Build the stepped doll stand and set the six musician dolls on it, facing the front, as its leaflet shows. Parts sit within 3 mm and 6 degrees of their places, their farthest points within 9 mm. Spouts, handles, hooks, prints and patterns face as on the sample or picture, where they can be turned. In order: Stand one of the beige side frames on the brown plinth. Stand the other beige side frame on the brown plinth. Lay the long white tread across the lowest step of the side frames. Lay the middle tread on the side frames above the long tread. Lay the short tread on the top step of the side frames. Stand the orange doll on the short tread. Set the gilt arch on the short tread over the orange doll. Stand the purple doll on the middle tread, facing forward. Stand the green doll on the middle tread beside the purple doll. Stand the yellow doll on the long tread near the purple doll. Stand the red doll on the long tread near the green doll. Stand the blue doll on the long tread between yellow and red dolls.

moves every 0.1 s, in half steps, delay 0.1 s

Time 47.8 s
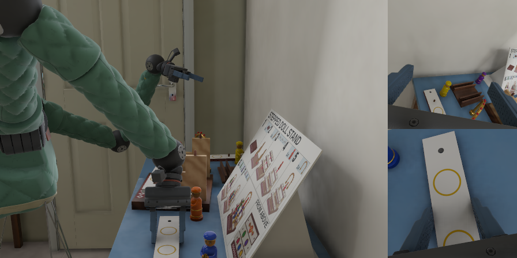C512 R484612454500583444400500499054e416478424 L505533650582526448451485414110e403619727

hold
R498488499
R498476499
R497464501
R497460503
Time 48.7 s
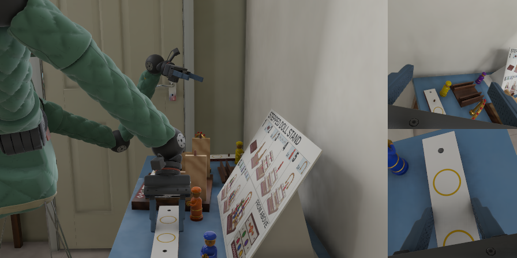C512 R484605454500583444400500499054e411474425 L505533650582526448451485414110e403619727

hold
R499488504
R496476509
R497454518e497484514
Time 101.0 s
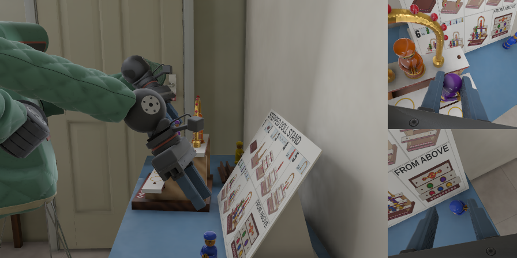C512 R505575427554583486475500403044e358485410 L488555519554570454435501424024e454535670

L491492501500536500500
L492494499500534500500e500524513
L494496500500536500500
L497508501500534500500
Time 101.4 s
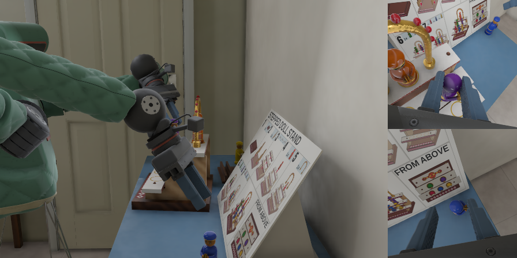C512 R505575427554583486475500403044e358485410 L487554519540571442417501444024e453541675

L502520501500528500500
L508530501500518500500
L509528499500508500500
L504516500
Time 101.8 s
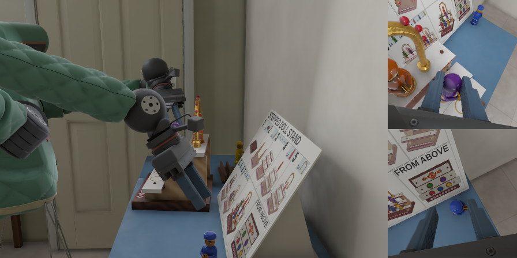C512 R505575427554583486475500403044e358485410 L488559519529571436409501459024e453548676

hold
hold
hold
hold
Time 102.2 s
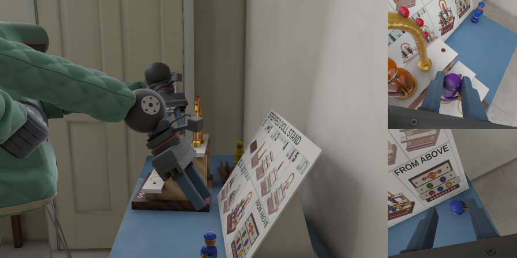C512 R505575427554583486475500403044e358485410 L489561519529571436408501460024e453548676

L497504501
L497512503
L495516502499500502500
L496512500
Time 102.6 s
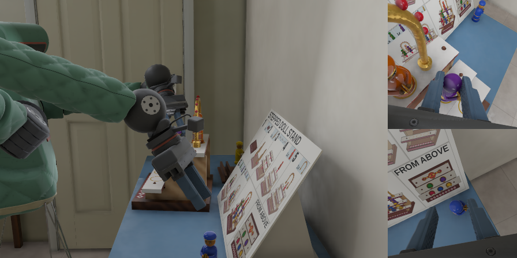C512 R505575427554583486475500403044e358485410 L488564519529571436409500460024e453550677

hold
L497500501
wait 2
L497498501500500500519
hold
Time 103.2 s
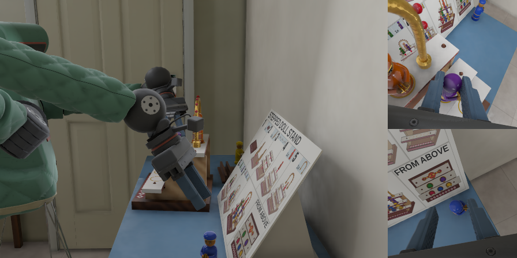C512 R505575427554583486475500403044e358485410 L488564519529571435408500460024e453551677

hold
hold
hold
hold
hold
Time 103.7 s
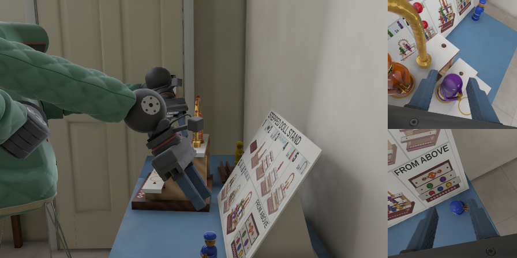C512 R505575427554583486475500403044e358485410 L488564519529571435408500460043e453551677

hold
L495482509
L491468518500498500500
L487454536500494500500
L485452552500488500507
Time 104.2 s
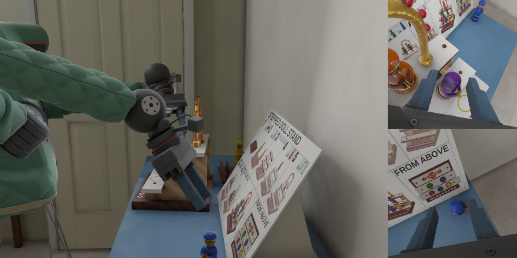C512 R505575427554583486475500403044e358485410 L487559523530571436409500458043e452548680

L488478566501476498500
L493516570500468500500
L497536571500462500500
L498538572502460501500
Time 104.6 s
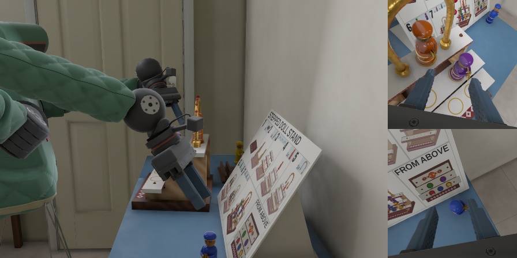C512 R505575427554583486475500403044e358485410 L486561539545571445423500437050e448545691

L497536571502462501500
L495536575500462500500e481502538
L495538575500462500500
L495536575502462501500
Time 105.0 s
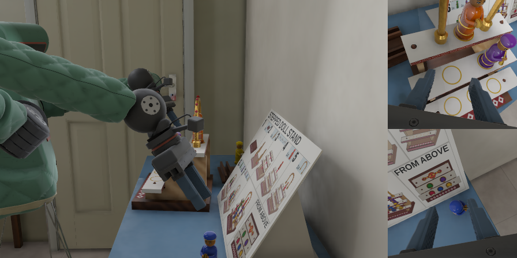C512 R505575427554583486475500403044e358485410 L485570555558571460444500417050e443545700

L494538573501462503500
L496536573500462500500
L493538574500460500500e487510523
L493536574502462501500
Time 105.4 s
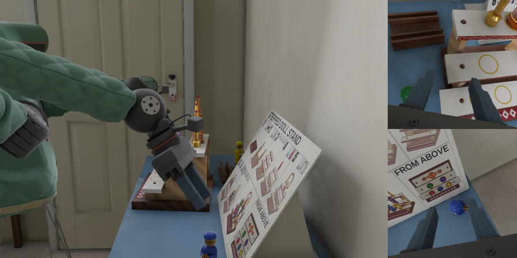C512 R505575427554583486475500403044e358485410 L484577569566571476466499406050e439548707

L493532570502464501500
L493532564502466501500
L494522549500474500500
L494514532500484500500
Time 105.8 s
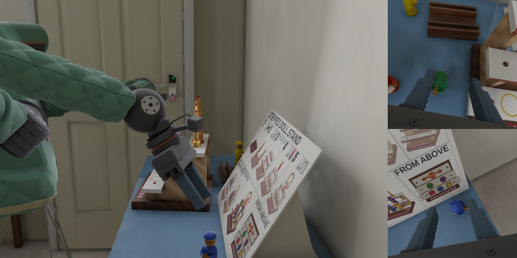C512 R505575427554583486475500403044e358485410 L483584581569572492489500401050e437551711

L496504518500492500500
hold
hold
hold
L504508500500498500500
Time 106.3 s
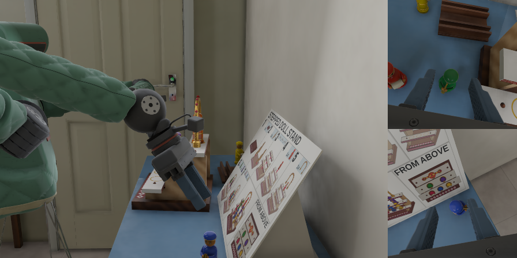C512 R505575427554583486475500403044e358485410 L483585583569572494492500400050e436551712

L509518499
L515532499500498500500e506516489
L520538499
L518534498
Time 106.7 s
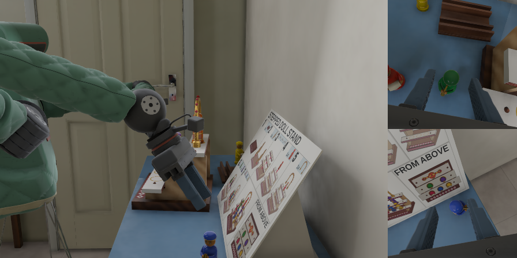C512 R505575427554583486475500403044e358487410 L486590583569572495494500400050e437555711

L511520500
L504512501
hold
hold
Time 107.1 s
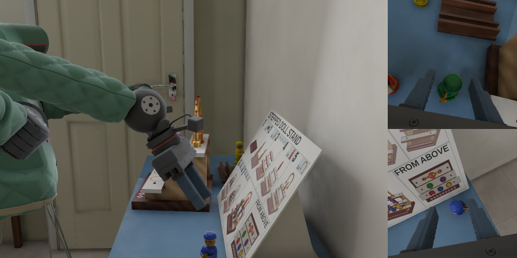C512 R505575427554583486475500403044e358486410 L489595583569572495494500400050e437557711

L496496499500500500468
hold
L497496501
hold
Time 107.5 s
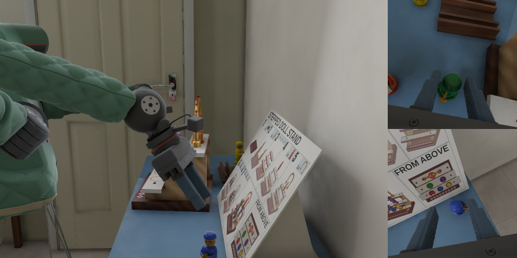C512 R505575427554583486475500403044e358486410 L489595583569572495494500400025e437557711

hold
L497498501500500500493
L497498501500500500504
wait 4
L498482499
L498462499
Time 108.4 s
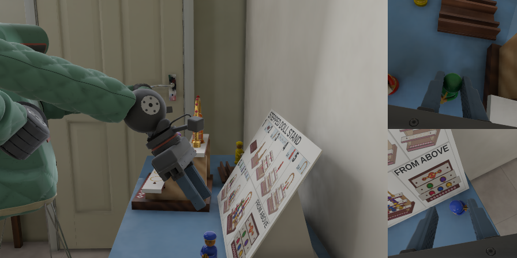C512 R505575427554583486475500403044e358486410 L488595583569572495494500400025e437557711

L498436493500498500500
L497418484500494500500
L497402473500492500500e521438457
L497396467501490498500e522430446
